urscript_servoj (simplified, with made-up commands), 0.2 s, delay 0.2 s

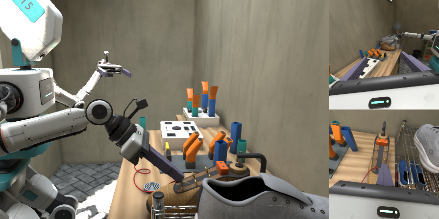R joints 34 79 -24 97 -115 56 23, 587 -534 124, 75 -10 -66, -14 -99 0, 0. L joints 33 50 18 101 -58 89 -31, 439 274 323, 32 -94 -15, -94 -33 7, 128. Torso joints 215. Base. Camera 445 -1091 431, 18 96 -22, 98 -18 1
right: servoj([0.6002, 1.3827, -0.4164, 1.6862, -2.0079, 0.9733, 0.3986])
right: rq_move(255)
left: servoj([0.5803, 0.8771, 0.3185, 1.7603, -1.0097, 1.5564, -0.5395])
left: rq_move(0)
set_torso([0.215])
set_base([0.000, 0.000, 0.0000])

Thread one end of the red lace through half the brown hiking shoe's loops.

set_base([0.000, 0.000, 0.0001])
